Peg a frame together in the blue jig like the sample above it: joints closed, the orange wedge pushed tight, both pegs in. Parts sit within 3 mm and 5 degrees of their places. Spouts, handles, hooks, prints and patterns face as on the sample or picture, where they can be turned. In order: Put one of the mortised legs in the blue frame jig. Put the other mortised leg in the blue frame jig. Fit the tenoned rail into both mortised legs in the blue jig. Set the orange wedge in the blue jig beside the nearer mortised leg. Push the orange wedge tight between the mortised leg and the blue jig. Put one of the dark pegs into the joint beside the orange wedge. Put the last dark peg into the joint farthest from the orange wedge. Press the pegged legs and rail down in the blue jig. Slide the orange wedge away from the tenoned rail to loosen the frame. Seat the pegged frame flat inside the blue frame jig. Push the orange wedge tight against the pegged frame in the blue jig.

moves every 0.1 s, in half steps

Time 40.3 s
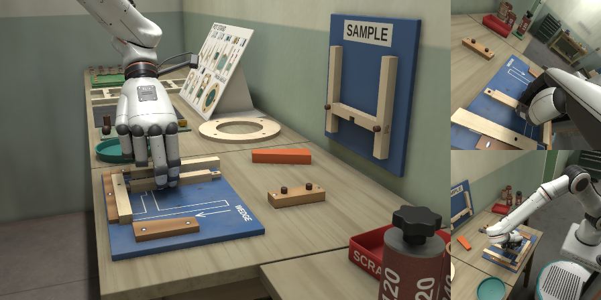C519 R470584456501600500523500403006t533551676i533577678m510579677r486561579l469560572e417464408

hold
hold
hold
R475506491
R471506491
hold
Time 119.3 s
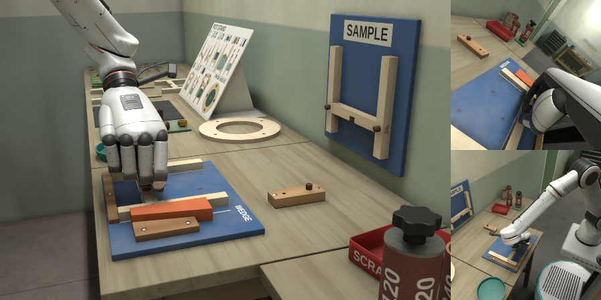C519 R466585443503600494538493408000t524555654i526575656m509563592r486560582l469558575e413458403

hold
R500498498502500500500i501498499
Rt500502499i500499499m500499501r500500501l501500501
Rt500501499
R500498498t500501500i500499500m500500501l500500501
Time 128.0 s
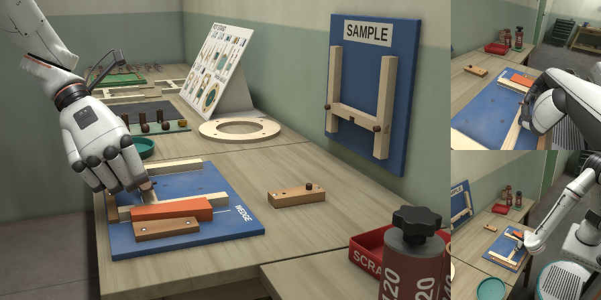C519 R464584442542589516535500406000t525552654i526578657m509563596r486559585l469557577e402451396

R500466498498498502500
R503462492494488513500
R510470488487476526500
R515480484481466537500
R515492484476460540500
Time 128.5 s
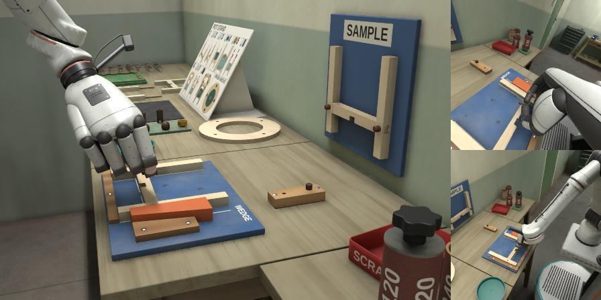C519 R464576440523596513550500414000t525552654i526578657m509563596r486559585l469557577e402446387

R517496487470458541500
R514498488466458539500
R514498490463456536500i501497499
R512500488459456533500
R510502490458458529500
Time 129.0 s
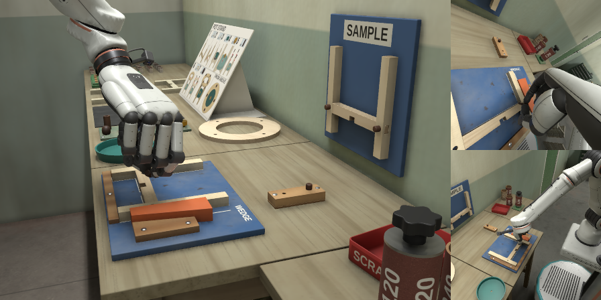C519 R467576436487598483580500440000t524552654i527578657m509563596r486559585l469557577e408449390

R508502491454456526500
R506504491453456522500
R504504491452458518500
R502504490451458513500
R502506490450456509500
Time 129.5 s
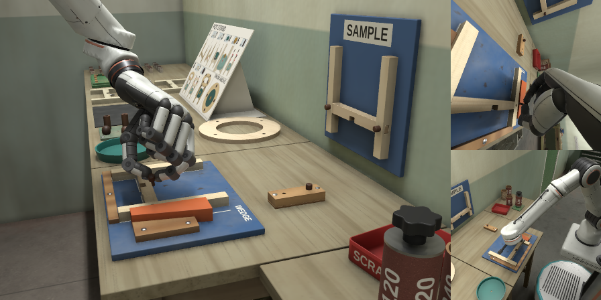C519 R468576431485576437597500477000t524552654i527578657m509563596r486559585l469557577e412458403

R500508488450456505500
R498508487451458503500
R496510489462468499500
R498514491474478497500
R499510494486488499500
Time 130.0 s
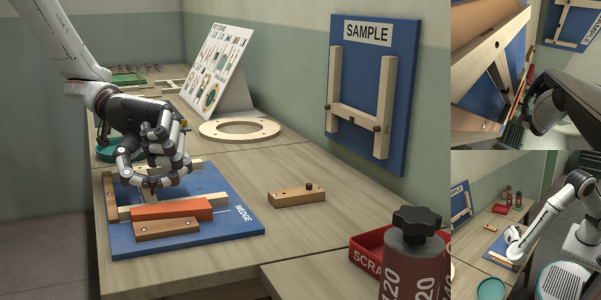C519 R469577428509546411600499510000t524552654i527578657m509563596r486559585l469557577e409466413

hold
R498498498
hold
hold
hold
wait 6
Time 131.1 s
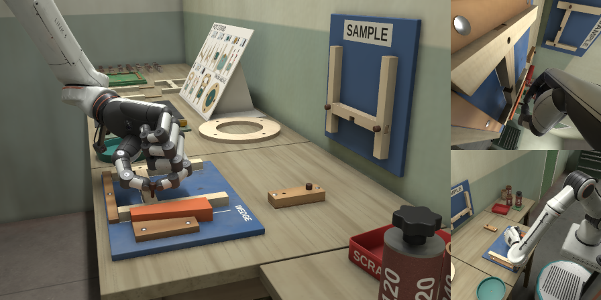C519 R469578427510544411599500512000t524552654i527578657m509563596r486559585l469557577e409466414

R499504496
R497508493
R499508496
R498508498
hold
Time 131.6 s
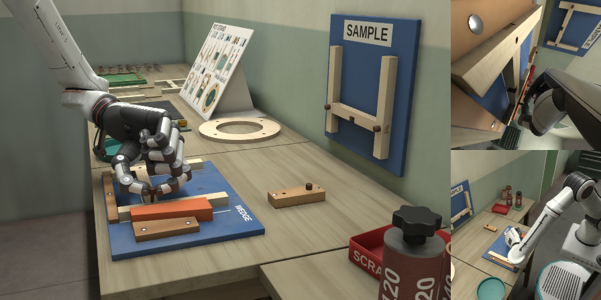C519 R469579427510544411599500512000t524552654i527578657m509563596r486559585l469557577e409467415

hold
hold
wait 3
R500502498
R500504498
R500504498
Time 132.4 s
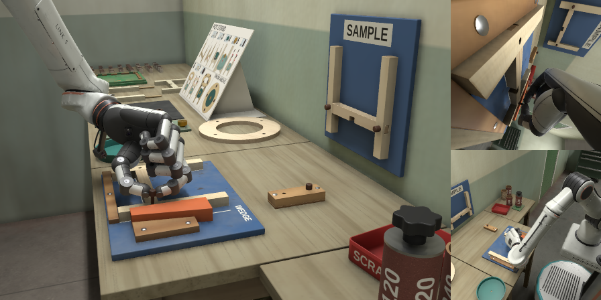C519 R469581427510544411599500512000t524552654i527578657m509563596r486559585l469557577e409468415

R500502498
R500502498
hold
hold
hold
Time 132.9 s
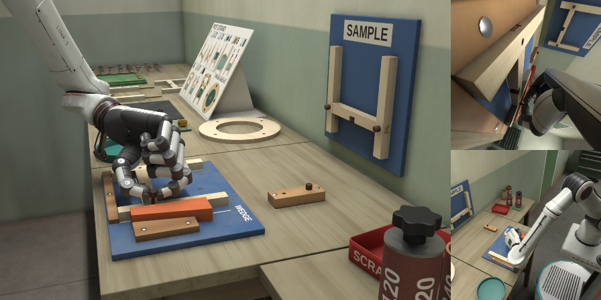C519 R469581427510544411599500511000t524551654i527578657m509563596r486559585l469557577e410468416

R498500498
R496502497
hold
hold
hold
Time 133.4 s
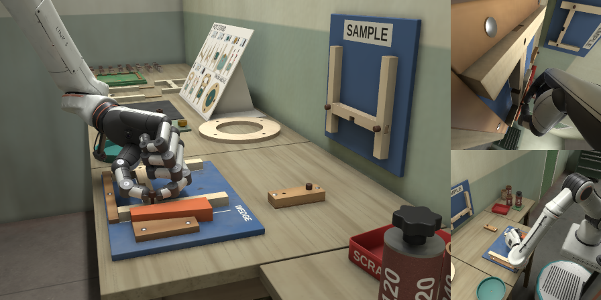C519 R469582427510544411599500512000t524551654i527578657m509563596r486559585l469557577e410468416

R498500498
hold
R498500498
hold
hold
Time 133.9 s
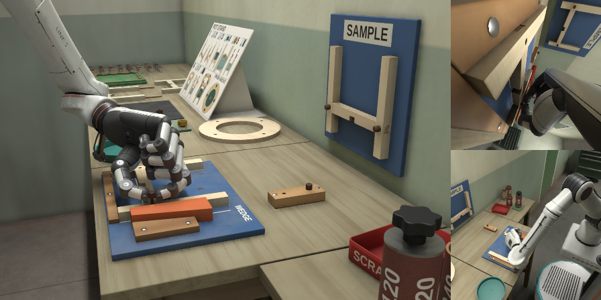C519 R469582427510544411599500512000t524551654i527578657m509563596r486559585l469557577e410469416

Rt501501500i500499500
Rt499500500i500499500
Rt500499500i500501500
Rt500498500i500502500
Rt500497500i500503500
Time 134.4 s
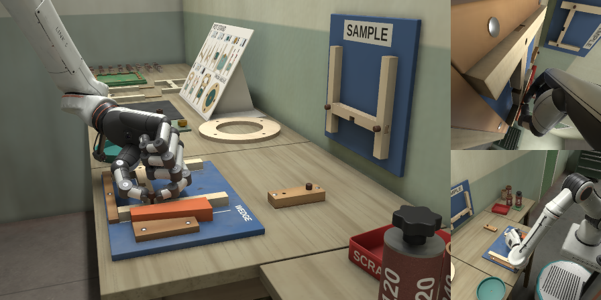C519 R469582427510544411599500512000t524550654i527579657m509563596r486559585l469557577e410469416

Rt500495500i499507500m500500503r500500503l500500502
Rt500498500m500499506r500498504
Rm500499507r500497505l500500504
Rr500498504
Rm500500503r500500503
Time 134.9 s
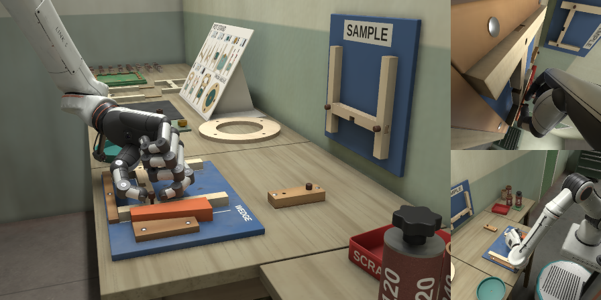C519 R469582427510544411599500512005t524547654i526586657m509562604r486556592l469557581e410469416

Rm500500502r500501502l501500502
Rr500501502
Rl501499501
Rr500500501l500499501
R498490498l500499501
R498474498
R501468496508506499500l501499501
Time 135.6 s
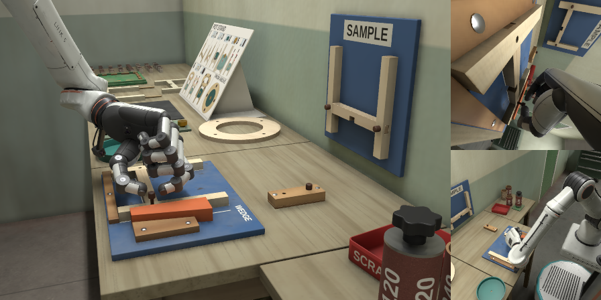C519 R469579427510544411599500511005t524547654i526586657m509561605r486557594l469556584e409467415

R501476496522514502500
R503486494538524503500
R504490491551534499500
R502492490556538496500
R500494490558538492500
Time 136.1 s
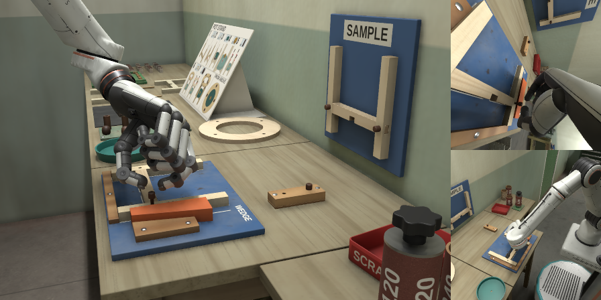C519 R468577426492573432599499487005t524547654i526586657m509562605r486557594l470555585e410456401

R500496490559540489500
R498498487556540484500
R496498487555538480500
R492498486553538475500
R492500488545534476500
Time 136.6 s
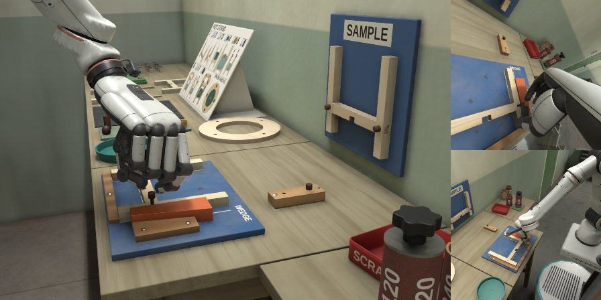C519 R468579426492599487586500449005t524547654i526586657m509562605r486557594l470555585e406445382

R494500491534526480500
R495500495521516488500
R498498498507508493500
hold
R500500498
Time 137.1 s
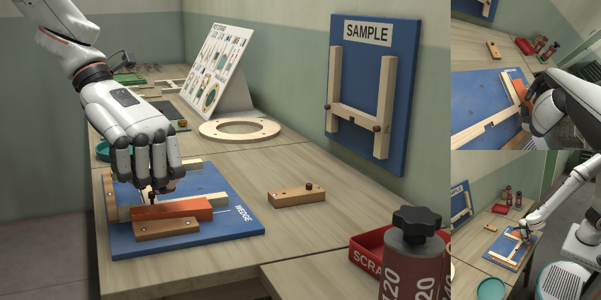C519 R467579427501600500580500441005t524547654i526586657m509562605r486557594l470555585e402442377

hold
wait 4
R502498498t500505500i500494499
R506498499
Rt500504500i500495500
R500500500t500503500i500495500
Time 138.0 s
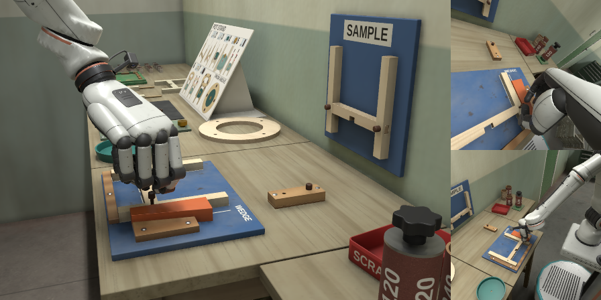C519 R468579427500600500580500441000t524552654i526581657m509561605r486557594l470555585e403443378

R498502500i501495500
R500504498t500503500i501495500
R500506498t500504500i500496500
R498510498t500504500
R498514498t500504500
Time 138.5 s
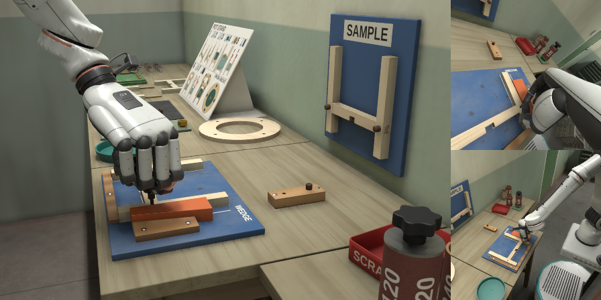C519 R468580427500600500581500441000t524556655i527574656m509561605r486557594l470555585e403443379

R499516496t500502498i500498499
R499516496t501507496i501492496m500500497r500501496l500501497
R499514496t502512494i502488494m500500495r500500496l501500496
R499516496t502513494i502488494r500500496l501501496
R498516498m500500495r500500496l501501496
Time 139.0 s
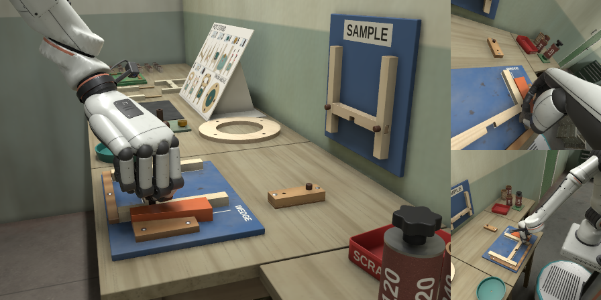C519 R468584427501600500580499441000t524558653i527573655m509562600r486557590l470556581e405444381

R498520498m500500496r500500496
R498526498500500502500m500500496r500501496l500501497
R496530497m500500496r500501496l500501497
R499532496m500500496r500501496l500501497
R499536496m500500496r499501496l500501497
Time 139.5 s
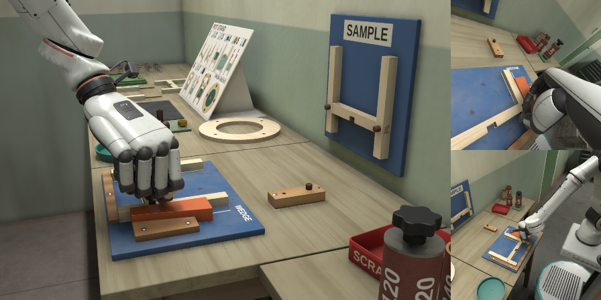C519 R468584427501600501580500441000t524558652i527573653m510562594r486558583l470558575e405444381

R497538495m500501496l500501497
R496538497r499502498l500501498
Rt503512497m500502498r500502498
hold
hold
R499516496t502510498i501491498m499500501r500501501l500500501
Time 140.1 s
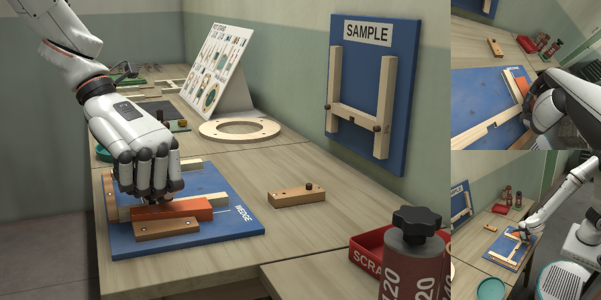C519 R468584427501600502580500440000t524558651i527573653m510564589r486560580l469559572e405444381

R501496496t502501500i500500501m499500503r500497503l501499502
R508482499t501492502i498511503m500499508r500498507l501498506
R526470505496500501500t500488502i498514502m500498509r500498512l501498506
R562476516494500501500
R595490524492500501500m500500503r500499506l500499502
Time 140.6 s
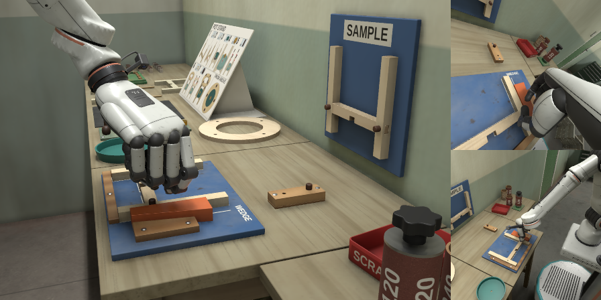C519 R475579429499600498581499441006t524547655i525586656m509562599r486557592l469557579e407445381

R613500529490500500500t500499500m500500503r500500502l500500502
R617500530490500500500m500500503l500500502
R615500529492500499500m500500503l500500502
R617498528492500499500m500500503l500500502
R617498530490498498500m500500503l500500502
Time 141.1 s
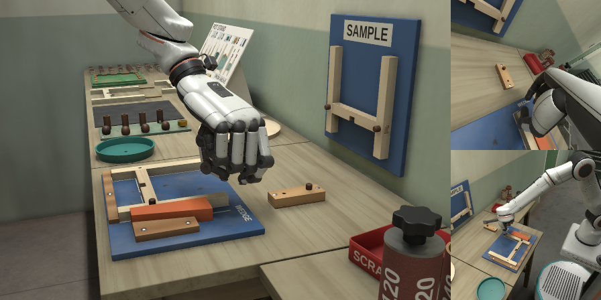C519 R506579436497599489580496441007t524546655i525588657m509562603r486557594l469557582e424457394

R617498530491498496500m500500503
R613498529492500497500l501499501
R609500528492500497500l501499501
R582510521494500497500
R551516511
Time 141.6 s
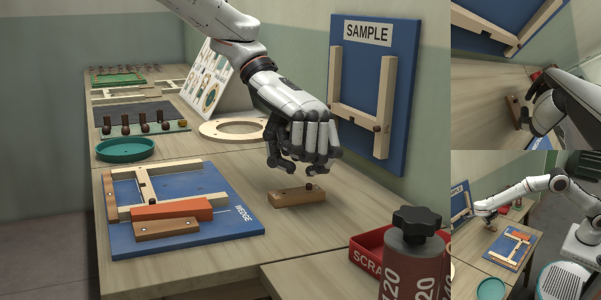C519 R535580443496598480581491441007t524546655i525588657m509562606r486557594l470556584e441477404

R524510504501498496500
hold
hold
R498496500500500498500
hold
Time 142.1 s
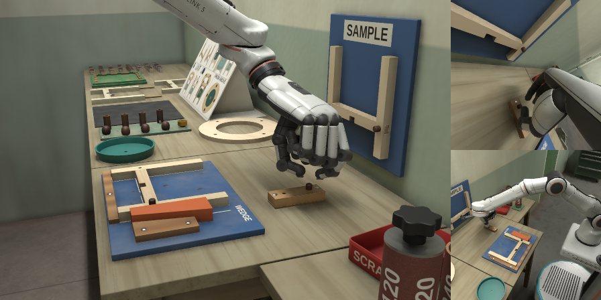C519 R538582444498598480581490442007t524546655i525588657m509562606r486557594l470556584e442479405

hold
hold
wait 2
R498514498
R498528498
R498530498
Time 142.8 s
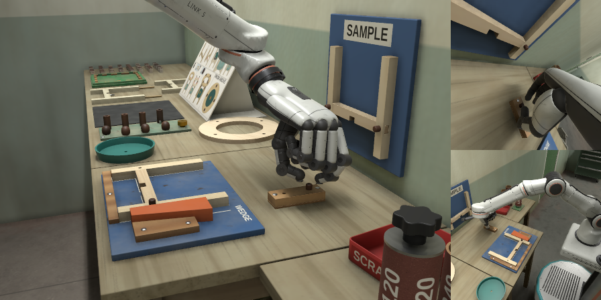C519 R538584444498598480581490442007t524546655i525588657m509562606r486557594l470556584e443481405

R498520500
hold
R498502498
Rt501499501
hold
Rt501501501i500497500
R500500498t501504501i501495500
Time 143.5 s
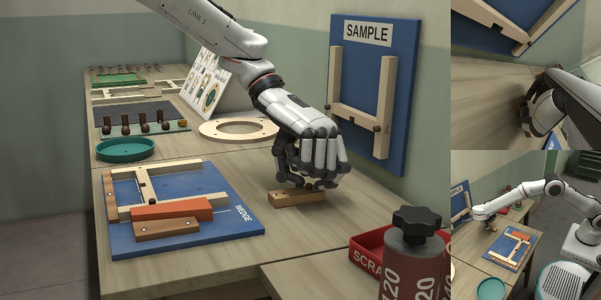C519 R538588444498598480581490442006t524547654i525587657m509562606r486557594l470556584e443482406

R500498498i501495500
Rt501503500i501495500
Rt500503500i500495500
Ri500495500
Rt500500499i500498498m499500499
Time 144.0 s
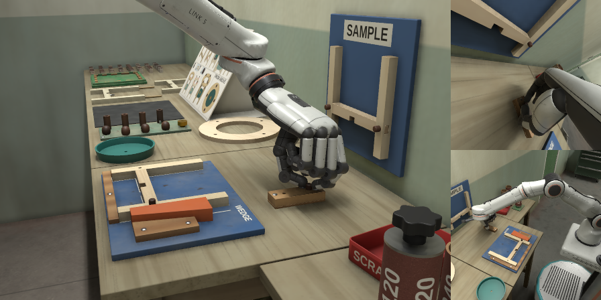C519 R538587444498598480581490442000t524551655i526580657m509562606r486557594l470556584e443482406

Rt501504497i501495496m500500496r500500496l500500497
Rt501508496i501492495m500499495l501501496
Ri501493496m500500495r500500496
Ri501494498m500500495r500500496l501501496
Rt501504499i501496499m500500495r500500496
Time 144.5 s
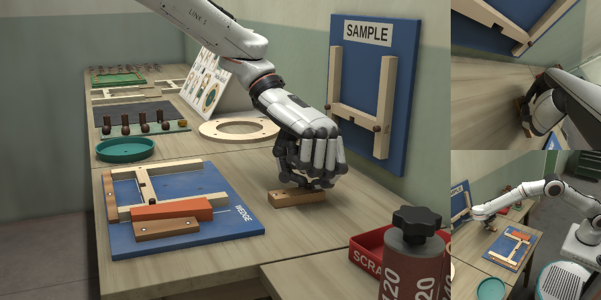C519 R538588444498598480581490442000t524551654i526579656m509562599r486557589l470557579e443482406

Rt501503499i501497499m500500496r500501496l500501497
Rm500500496r499501496l500501497
Rm500500496r499501496l500501497
R498496498m500501496r500501496l500501497
R498492498
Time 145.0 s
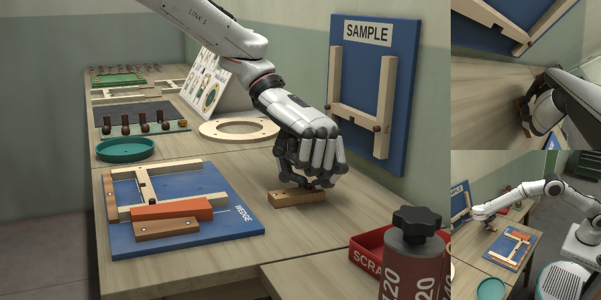C519 R538588444498598480581490442000t524551654i527579656m509562592r486558582l469559574e443482406

R498484498m500502498r500502498l500501498
R498480498
R498478498
R498478498r499501499
R498476498
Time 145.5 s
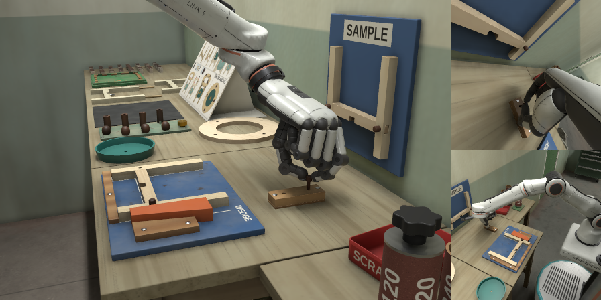C519 R538584444498598480581490442000t524551654i527579656m509564590r486560580l469560572e442480405

R498484498
hold
hold
hold
R483480503
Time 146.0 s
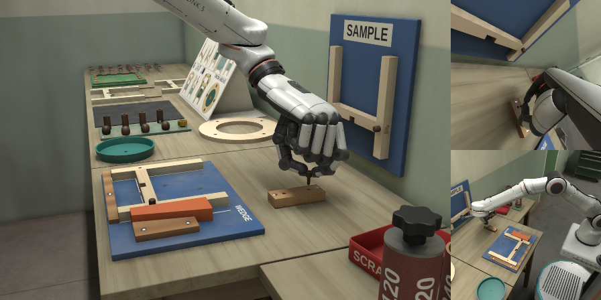C519 R538581444498598480581490442000t524551654i527579656m509564590r485560580l469560572e442479405

R464466510
R429470521
R403490531m500500499
R390496537t501505498i500495498
R388498536t501506498
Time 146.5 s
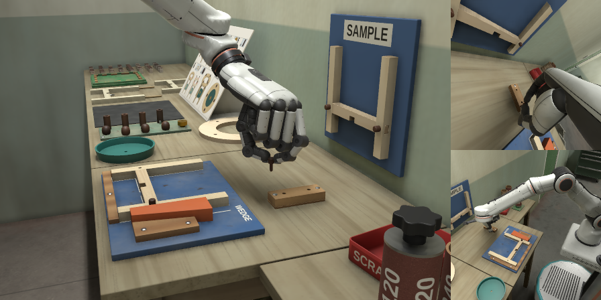C519 R521577450499598480581489442000t524551654i527579656m509564589r485560580l469560572e431471406

R386498536t501507497i501494497
R386498536t501508497i501493496
R387498538i501492496
R385498538i502492496
R387498538t502509496i502491496
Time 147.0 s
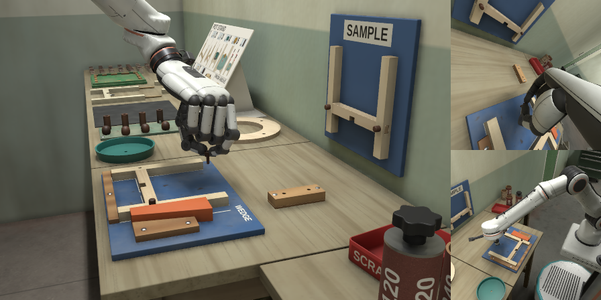C519 R488576462499598480581489442000t524552654i526579656m509564589r485560580l469560572e418465409

R388498536
R388498536
R394500535
R418506527
R446512516
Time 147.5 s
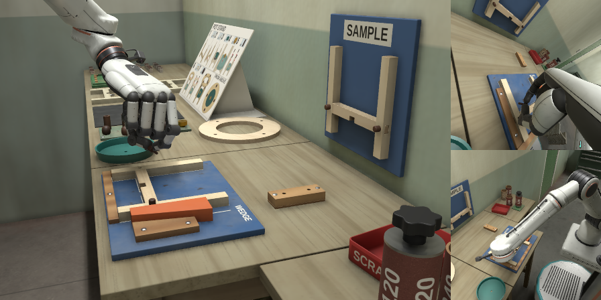C519 R460577472499598480581489442000t525552654i527578656m509564589r485560580l469560572e406465413

R474510507
hold
hold
hold
hold
